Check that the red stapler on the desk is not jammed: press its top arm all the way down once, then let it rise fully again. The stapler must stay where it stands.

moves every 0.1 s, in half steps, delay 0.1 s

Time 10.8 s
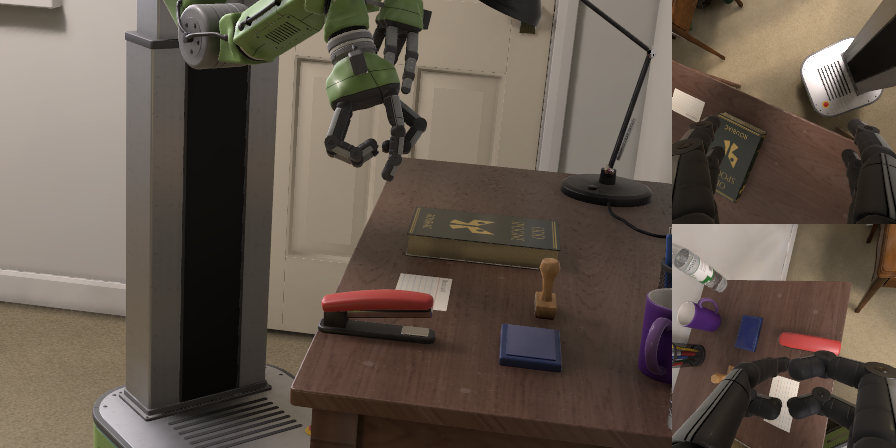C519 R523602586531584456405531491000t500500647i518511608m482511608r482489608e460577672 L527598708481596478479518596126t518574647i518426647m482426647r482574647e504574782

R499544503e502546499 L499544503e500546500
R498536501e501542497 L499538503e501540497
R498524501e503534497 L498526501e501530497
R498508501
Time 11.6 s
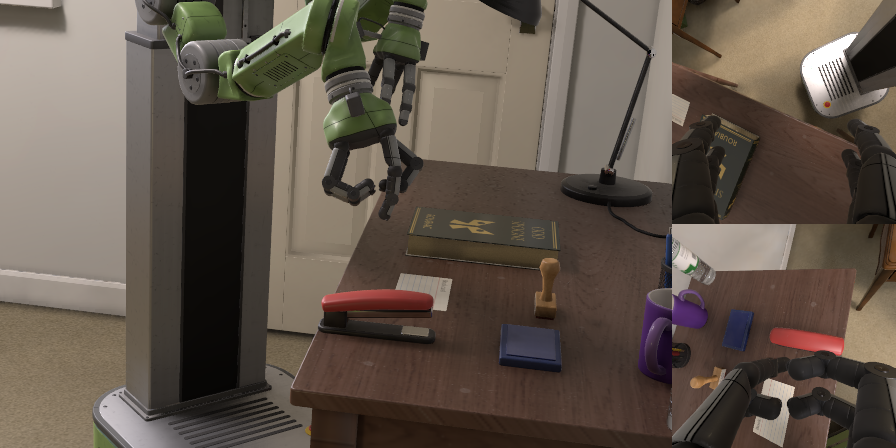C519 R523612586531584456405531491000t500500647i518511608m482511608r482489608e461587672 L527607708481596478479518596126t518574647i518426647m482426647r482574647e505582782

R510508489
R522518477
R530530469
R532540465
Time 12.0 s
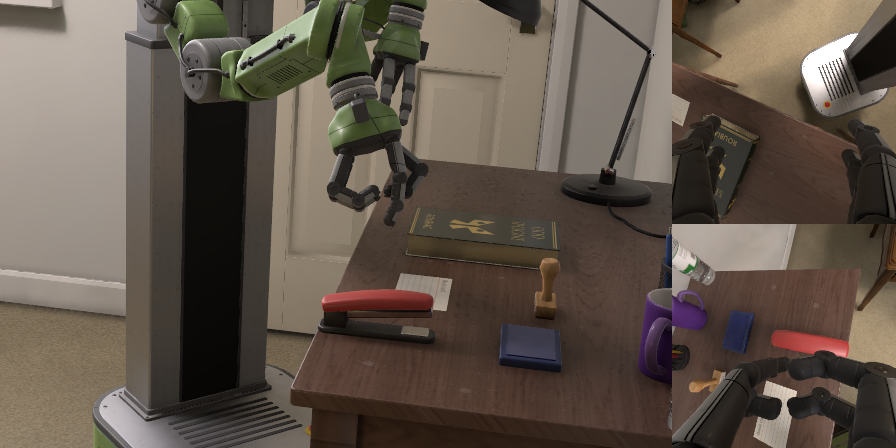C519 R526614583531584456405531491000t500500647i518511608m482511608r482489608e463584668 L527607708481596478479518596126t518574647i518426647m482426647r482574647e505582782

R531546466
R525550473
R517548484
R507542492
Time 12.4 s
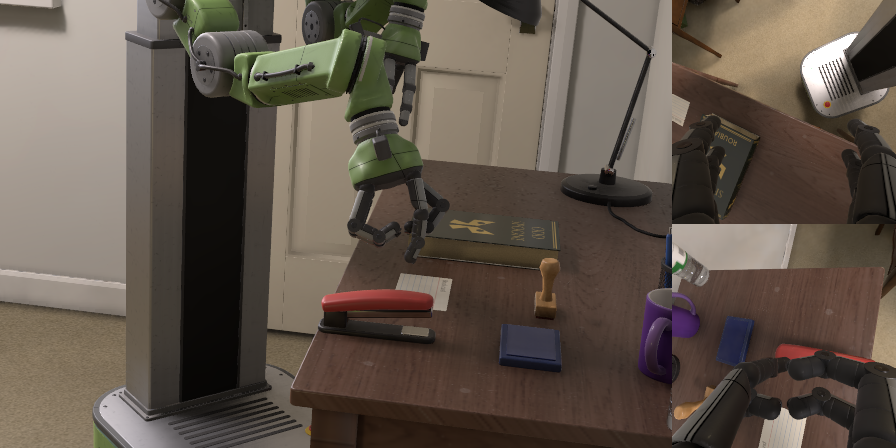C519 R533625576531585457405530491000t500500647i518511608m482511608r482489608e467581664 L527607708481596478479518596126t518574647i518426647m482426647r482574647e505582782

R504534498
R501530502
R503528503
R503530503
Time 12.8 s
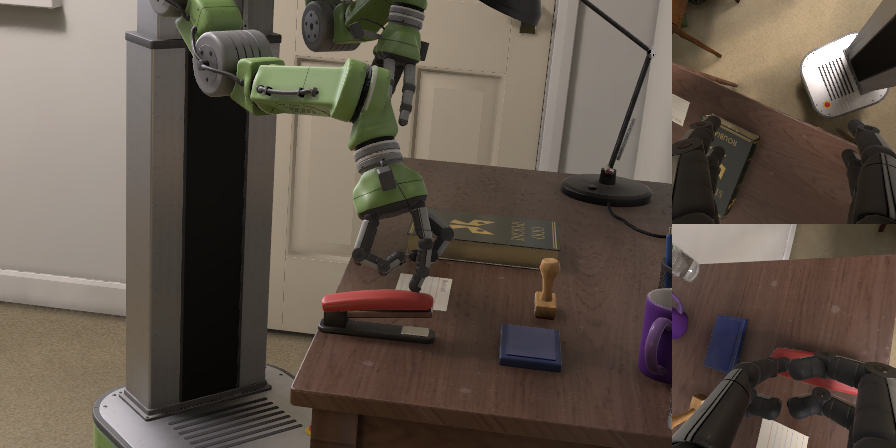C519 R534632575532584456405531491000t500501647i518511608m482511608r482489608e467581664 L527607708481596478479518596126t518574647i518426647m482426647r482574647e505582782

R502536504t500499500
R498540505
R494540507
R493538508t500499501
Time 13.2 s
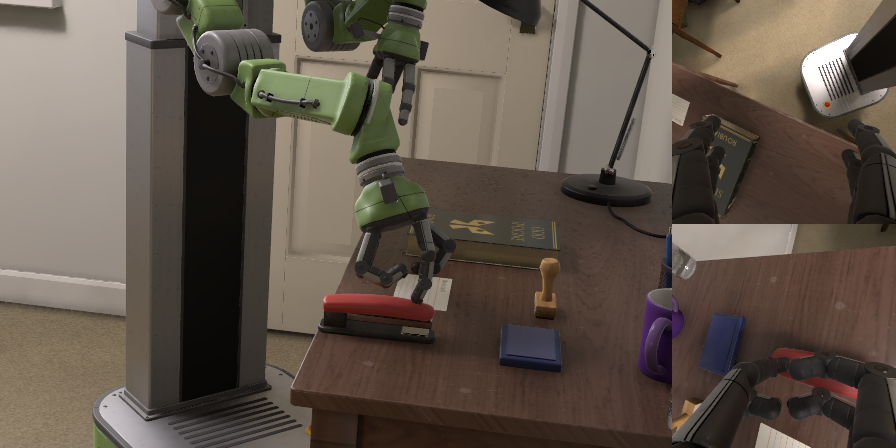C519 R535636575532583455406532491000t501500646i518511608m482511608r482489608e468582664 L527607709481595477479519596126t518574647i518426647m482426647r482574647e505582782

hold
Rt499499501
R494534505
hold
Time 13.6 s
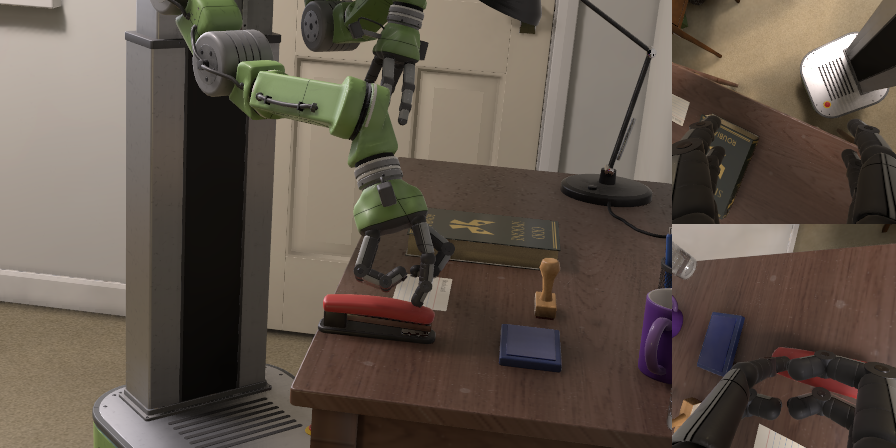C519 R535636575533583454406532490000t501500646i518511608m482511608r482489608e467582664 L527607709481595477479519596126t518574647i518426647m482426647r482574647e505582782

R494532505
R495520504
R497506503
R496492502
R493482503
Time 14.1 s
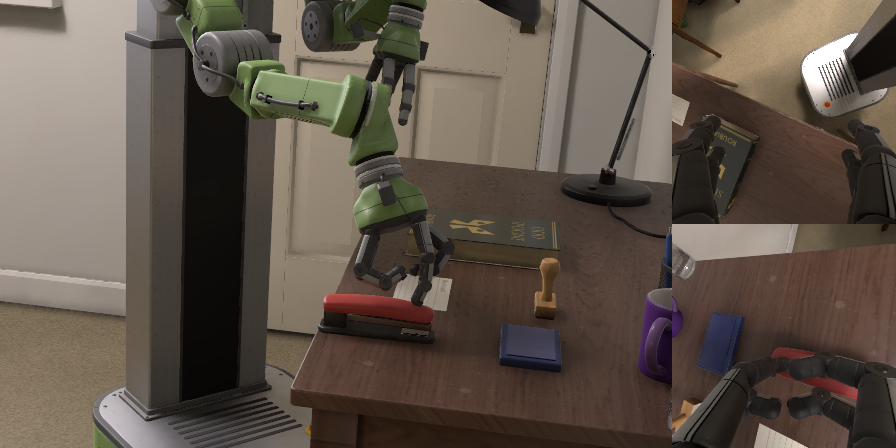C519 R535635575532583455406532491000t500501646i518511608m482511608r482489608e468582664 L527607709481596477479518596126t518574647i518426647m482426647r482574647e505582782

R493476503
R494468505t499499502
R494452505t500499501
R492438510
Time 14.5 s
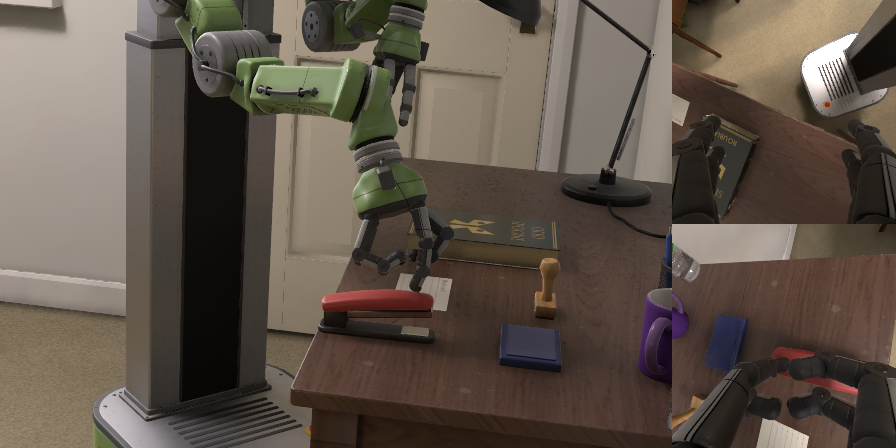C519 R533629575532584456405531491000t499499648i518511608m482511608r482489608e467581664 L527608708481596478479518596126t518574647i518426647m482426647r482574647e505582782

R484430523t501501499
R478424532
R471428542
R465436549
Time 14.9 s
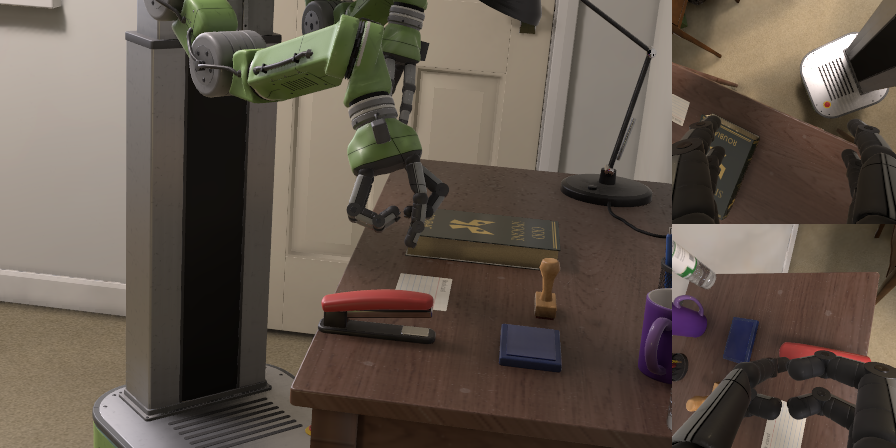C519 R530613580532584456405531491000t500500647i518511608m482511608r482489608e464583668 L527607708481596478479518596126t518574647i518426647m482426647r482574647e505582782

R463446553
R466454551
R473466541
R480478529
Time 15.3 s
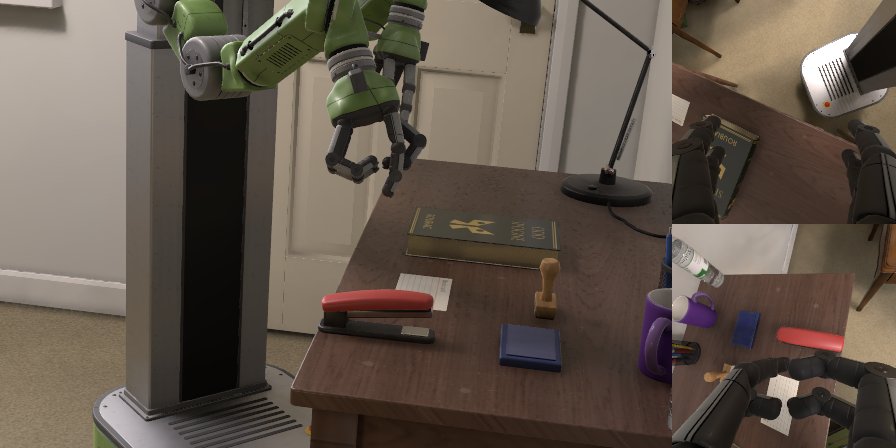C519 R522602590532584456405531491000t500500647i518511608m482511608r482489608e460585673 L527607708481596478479518596126t518574647i518426647m482426647r482574647e505582782

R490490516
R496496506
R498498501
hold
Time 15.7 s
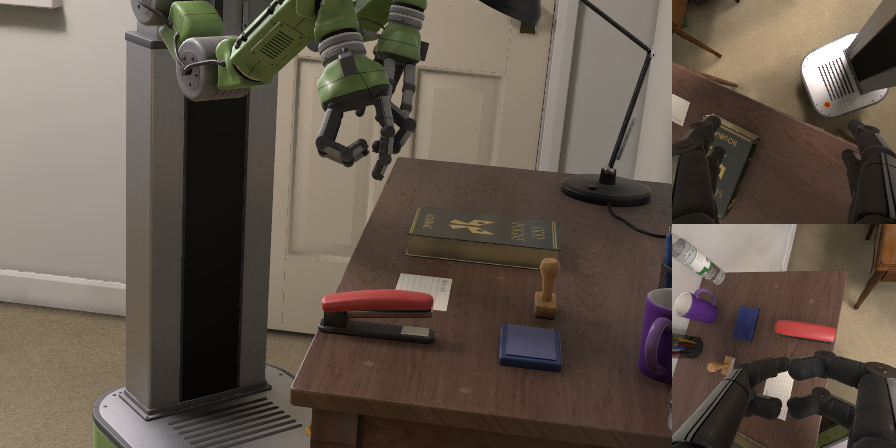C519 R520600593532584456405531491000t500500647i518511608m482511608r482489608e460586674 L527607708481596478479518596126t518574647i518426647m482426647r482574647e505582782

hold
hold
hold
hold
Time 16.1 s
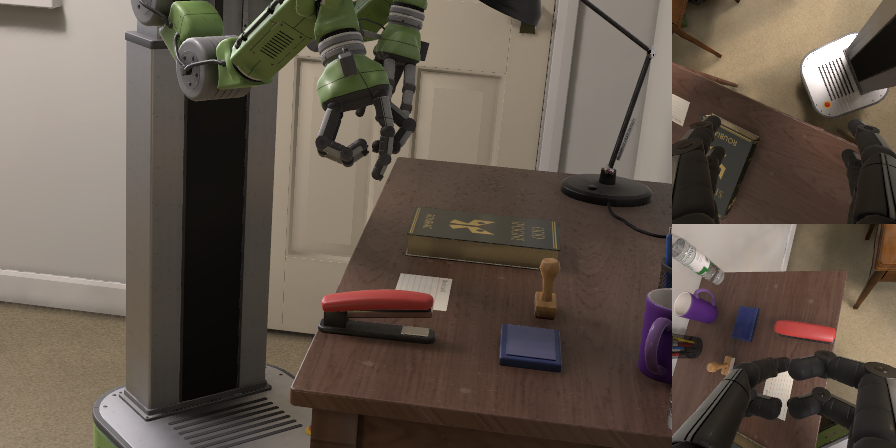C519 R520600593532584456405531491000t500500647i518511608m482511608r482489608e460586674 L527607708481596478479518596126t518574647i518426647m482426647r482574647e505582782

hold
hold
hold
hold
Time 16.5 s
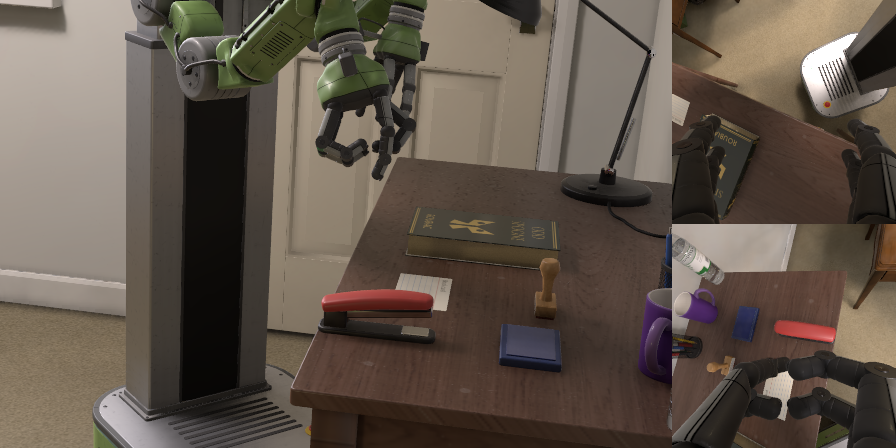C519 R520600593531584456405531491000t500500647i518511608m482511608r482489608e460586674 L527607708481596478479518596126t518574647i518426647m482426647r482574647e505582782

hold
hold
hold
hold
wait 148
done
